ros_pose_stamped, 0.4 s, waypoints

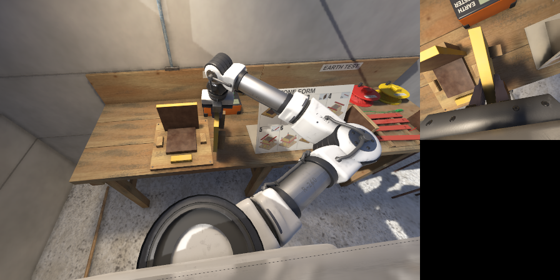R 702 -90 204, 20 -4 -98, -17 -99 0, 18. Base. Camera 244 -9 645, 60 -7 -80, -11 -99 0
pose: {position: {x: 0.7022, y: -0.0901, z: 0.2040}, orientation: {x: 0.991, y: -0.084, z: 0.100, w: 0.010}}
gripper: {position: 0.0178}
base: {forward: 0.0000, left: 0.0000, turn_left: 0.000}

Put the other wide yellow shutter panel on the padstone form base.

pose: {position: {x: 0.6818, y: -0.0363, z: 0.2159}, orientation: {x: 0.941, y: -0.323, z: 0.096, w: 0.034}}
gripper: {position: 0.0000}
base: {forward: -0.0001, left: 0.0000, turn_left: 0.000}
